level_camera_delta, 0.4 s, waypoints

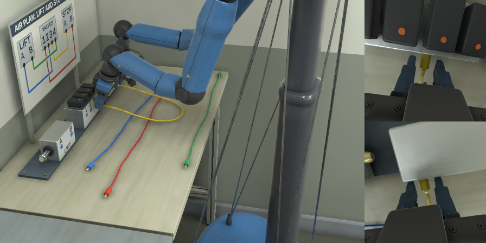R -265 860 1814, -19 98 3, 21 1 98, 32. L -301 862 1641, -30 93 20, 21 -15 97, 32. Base. Camera 925, 0 50 87, 100 0 0

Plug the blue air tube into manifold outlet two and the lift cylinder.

R521461511502520501500 L515462468499483499500 B500500500
